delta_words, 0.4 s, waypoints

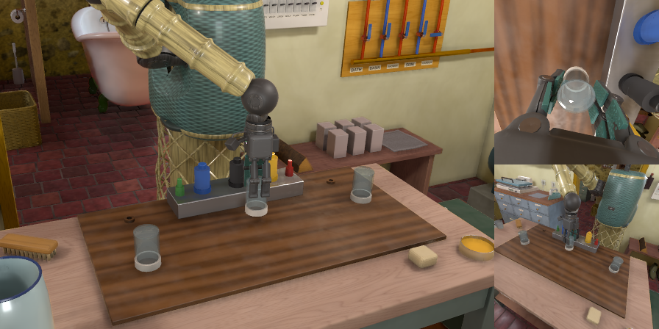R 42 624 1216, 0 100 0, -21 1 98, 53. Camera 731, 1 42 91, 100 -3 0

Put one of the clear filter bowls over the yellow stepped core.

R right 6 up 67 away 26 ccw 43 close 10
